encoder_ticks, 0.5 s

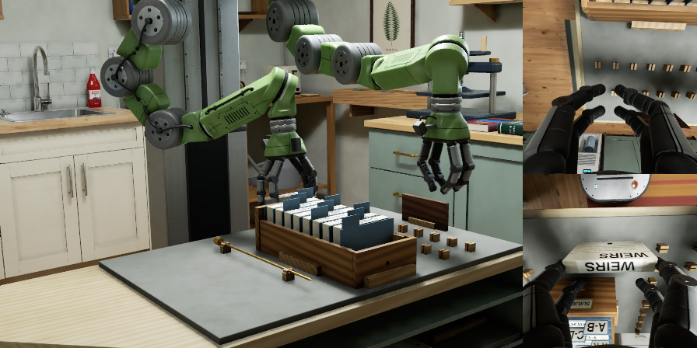R joints -33 -39 69 86 121 140 67, 369 -35 94, 14 -1 -99, 0 100 -1, 121, tips 18 -68 146, 18 68 146, -18 49 149, -18 -50 150. L joints -9 58 13 28 138 122 147, 698 108 152, 1 -1 -100, -100 -1 -1, 12, tips 18 14 146, 18 -14 147, -18 -14 146, -18 15 147. Torso joints 713. Base. Camera 1606 -977 446, -81 56 -19, 58 82 -3
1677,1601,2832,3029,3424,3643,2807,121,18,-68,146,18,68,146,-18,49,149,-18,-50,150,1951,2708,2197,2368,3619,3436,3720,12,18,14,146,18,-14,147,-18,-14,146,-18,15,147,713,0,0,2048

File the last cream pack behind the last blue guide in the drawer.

1677,1600,2834,3029,3423,3644,2806,105,18,-56,149,18,49,150,-18,49,149,-18,-50,150,1950,2707,2198,2368,3618,3437,3720,12,18,14,146,18,-14,147,-18,-14,146,-18,15,147,713,1,24,2048
